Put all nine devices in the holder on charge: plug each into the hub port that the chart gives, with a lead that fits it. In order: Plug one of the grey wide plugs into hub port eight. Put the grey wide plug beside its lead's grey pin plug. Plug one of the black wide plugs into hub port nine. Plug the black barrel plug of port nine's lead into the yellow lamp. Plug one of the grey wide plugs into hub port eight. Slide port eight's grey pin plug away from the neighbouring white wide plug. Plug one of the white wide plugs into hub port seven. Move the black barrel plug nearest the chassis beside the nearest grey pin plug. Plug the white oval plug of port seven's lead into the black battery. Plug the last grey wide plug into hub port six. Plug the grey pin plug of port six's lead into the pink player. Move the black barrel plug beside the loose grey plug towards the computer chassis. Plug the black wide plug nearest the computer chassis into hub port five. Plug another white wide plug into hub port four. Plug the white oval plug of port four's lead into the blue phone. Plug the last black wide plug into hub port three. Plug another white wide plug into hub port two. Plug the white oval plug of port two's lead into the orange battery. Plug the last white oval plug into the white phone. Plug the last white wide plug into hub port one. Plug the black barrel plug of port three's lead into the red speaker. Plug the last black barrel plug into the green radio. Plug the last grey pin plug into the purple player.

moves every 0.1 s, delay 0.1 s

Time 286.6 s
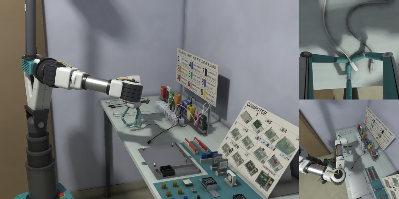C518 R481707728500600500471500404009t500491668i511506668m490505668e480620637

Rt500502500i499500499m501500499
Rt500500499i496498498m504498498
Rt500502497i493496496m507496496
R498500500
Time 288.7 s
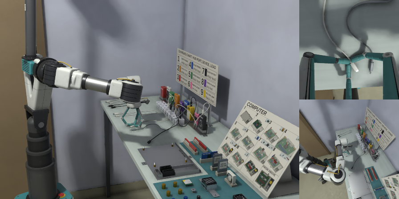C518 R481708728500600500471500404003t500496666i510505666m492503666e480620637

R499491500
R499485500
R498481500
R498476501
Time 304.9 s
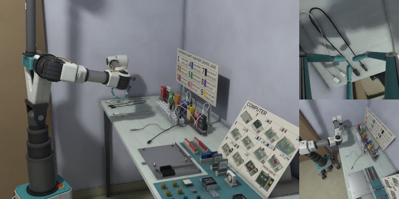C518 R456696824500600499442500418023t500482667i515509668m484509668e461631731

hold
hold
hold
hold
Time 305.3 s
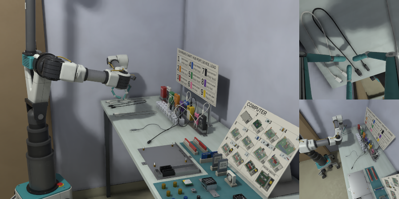C518 R458695823500600500442500418023t500482667i515509668m484509668e462632731

hold
hold
hold
hold
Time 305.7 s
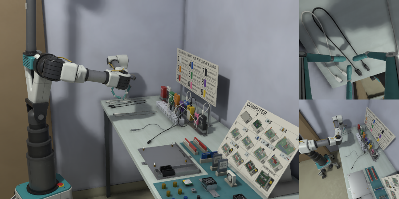C518 R457695824500600500442500418023t500482667i515509668m484509668e461632732

hold
R491501498500499500500
R481503496500497500500
R470507492500495500500
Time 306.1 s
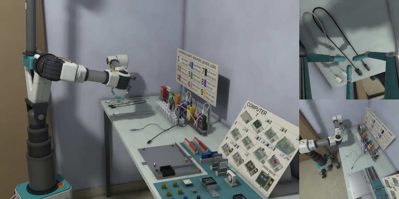C518 R456695824500600500443500418023t500482667i515509668m484509668e461632732

R464510491500494500500
R464515490
R468519492500497500500
R477520494
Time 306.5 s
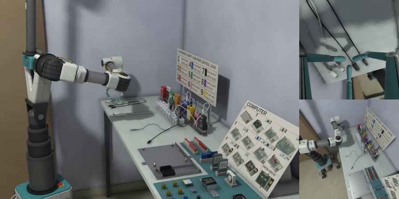C518 R447699821500600500447500415023t500482667i515509668m484509668e461635731

R485520497
R493515499
R497510500
R498506500
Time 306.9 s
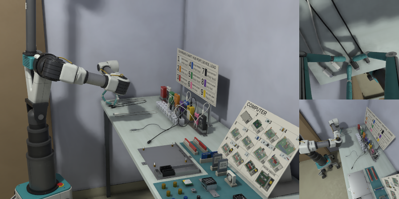C518 R441705820500600500448500414023t500482667i515509668m484509668e460639730

hold
hold
R499500500
hold
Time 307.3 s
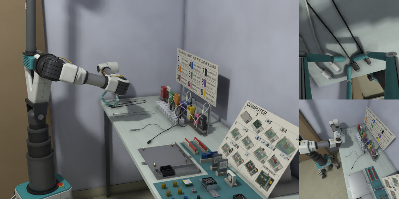C518 R441707820500600500448500414023t500483667i515509668m484509668e459640730

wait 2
Rt500502501i498498500m503498500
Rt500505501i496497500m505497500
Rt500505500i496497500
Rt500505500i495498500m505497500
Rt500505500i499500500m501500500
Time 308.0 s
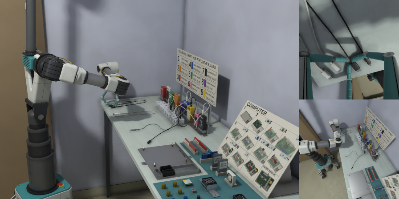C518 R441707820500600500448500414014t500487667i512506668m488507668e459640730

Rt500505500m500500499
Rt500505500
Rt500505500
Rt500505501
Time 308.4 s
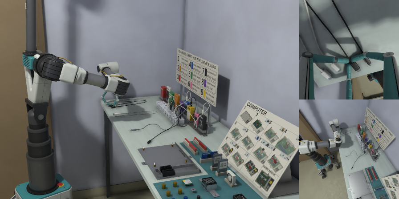C518 R441707820500600500448500414010t500494667i512506668m488506668e459640730

Rt500504501
Rt500505500
Rt500501499i497498499m502499499
Rt500503497i494496497m506497497
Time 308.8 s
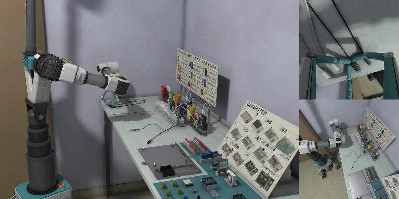C518 R441707820500600500448500414006t500499668i512507668m488506667e459640730

Rt500503497
R499500500t500503498m504498498
hold
hold
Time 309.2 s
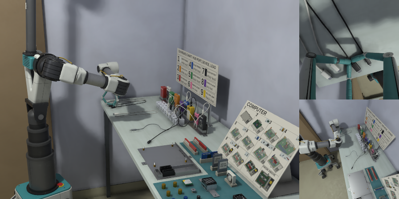C518 R441707820500600500448500414003t500499666i511506667m491504666e459640730

hold
R499500500
hold
hold
hold
Ri495497498m503499499
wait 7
R498496500
R498492501
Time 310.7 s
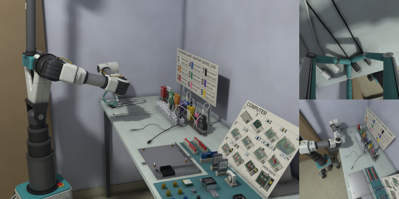C518 R441707820500600500448500414003t500499666i510506667m492504666e459640730

R498486501
R498481501t500502500i497498499m501500500
R499477500
R499475500
